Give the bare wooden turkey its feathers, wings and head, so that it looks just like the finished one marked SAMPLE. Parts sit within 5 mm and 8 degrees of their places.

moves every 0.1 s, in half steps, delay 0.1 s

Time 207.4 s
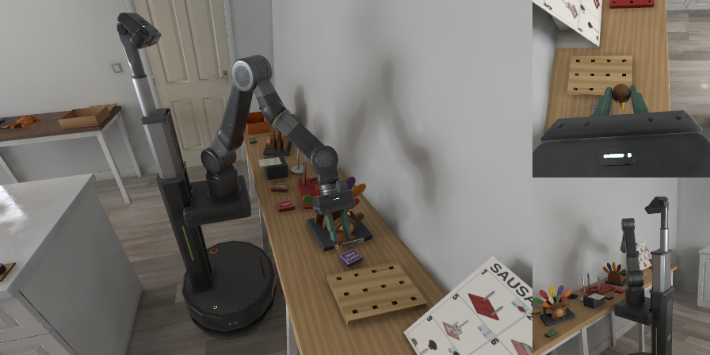C532 R545638386517583447404500471032e482539474

R483446577502488501500
R479458588502488501500
R476466604500486500500
R475470618500484500500
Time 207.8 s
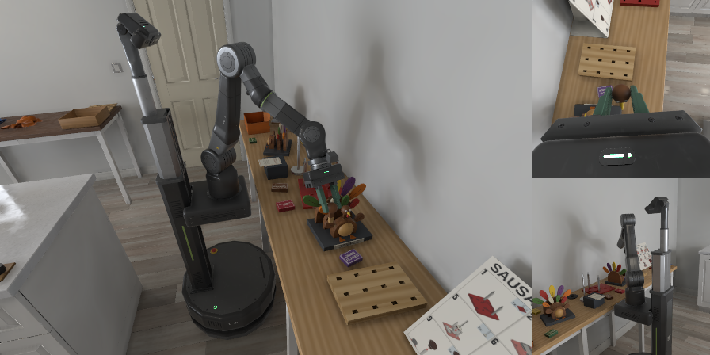C532 R541628406522583448408500461032e469531487

R473472624502482501500
R472476628502482501500
R471478630502484501500
R471480630502484501500
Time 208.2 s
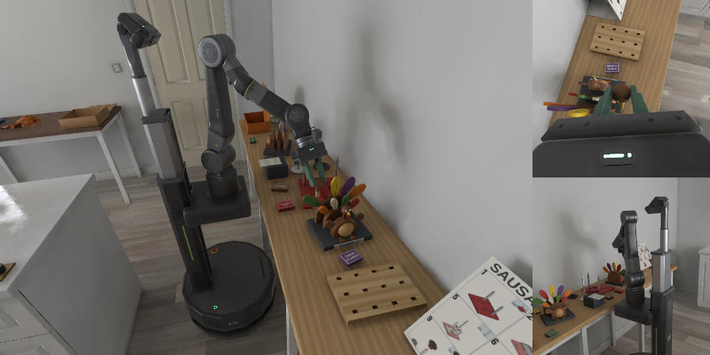C532 R535623433528583452413500450032e451526501

R474484629502482501500
R473488630502482501500
R473492630502484501500
R473494630502482501500
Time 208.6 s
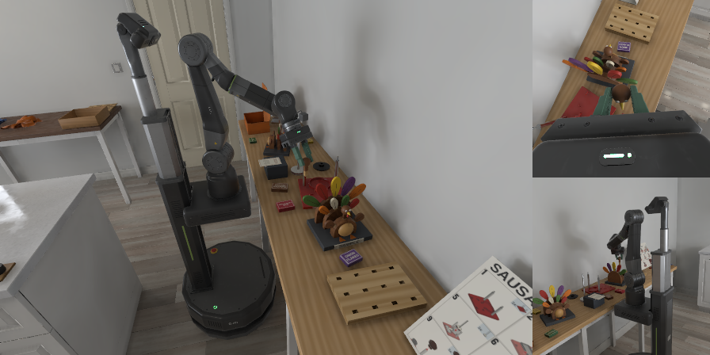C532 R529620462534583455420500439032e432526505

R475498631502482501500
R475504631502484501500
R475508631502482501500
R477512632502482501500
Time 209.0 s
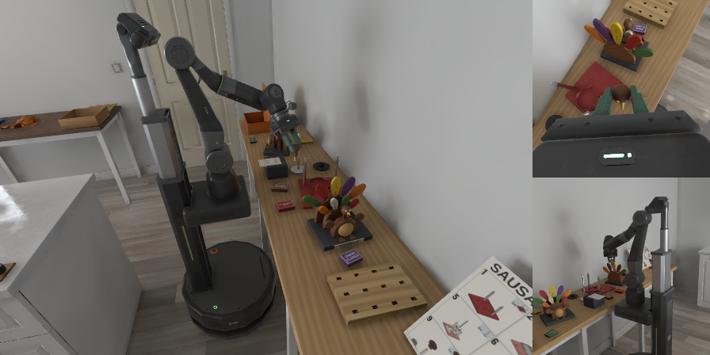C532 R523620490539583460429499429032e422527498

R477514632502484501500
R477516632504484501500
R477518632504482501500
R479520632502482501500
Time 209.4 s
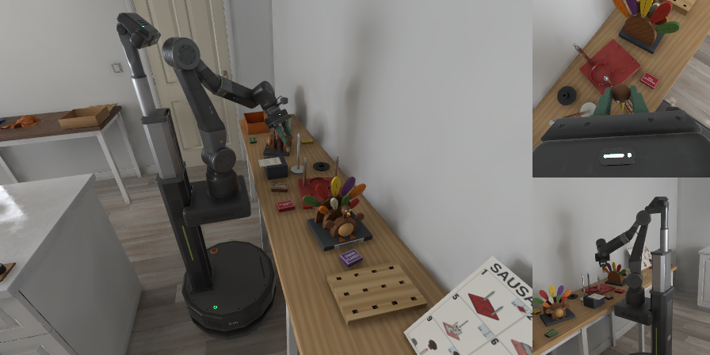C532 R517623519544583466439500421032e429527493

R480522633502482501500
R480522635502484501500
R479524632501484503500
R479524632501482503500
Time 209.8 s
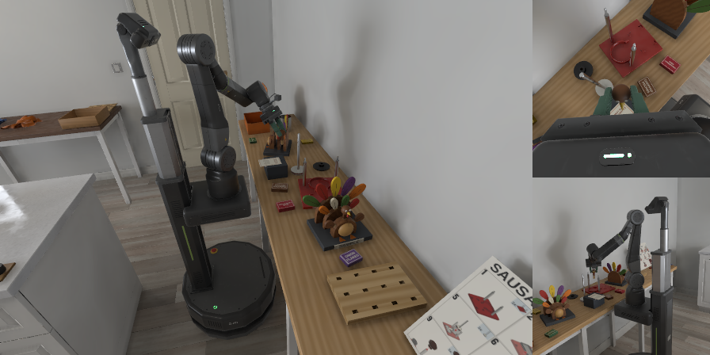C532 R513628547548583471449500414032e440526505

R480526633502482501500
R480526633502484501500
R480526633502484501500
R479528632502482501500
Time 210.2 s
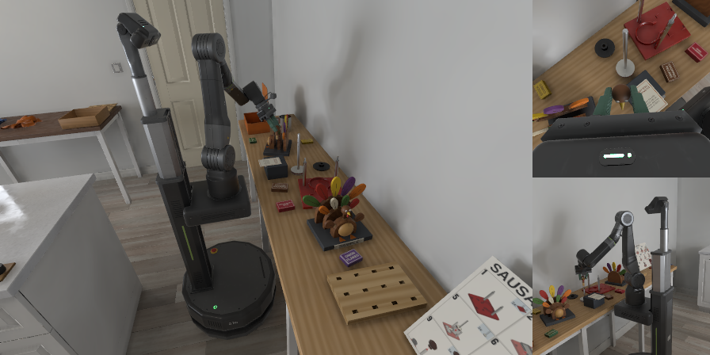C532 R508633576551583477460499408032e446528525

R479528632502482501500
R481528631503482499500
R483532632503484499500
R487534627502484501500
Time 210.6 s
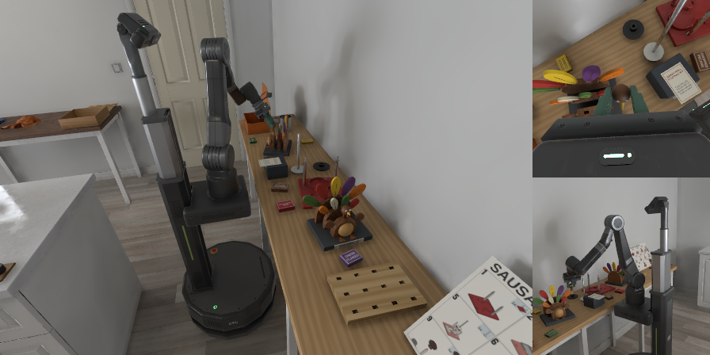C532 R503639604554583484472500404032e447534546

R491536616500484500500
R498536595500488500500
R503532569502492501500
R507524541
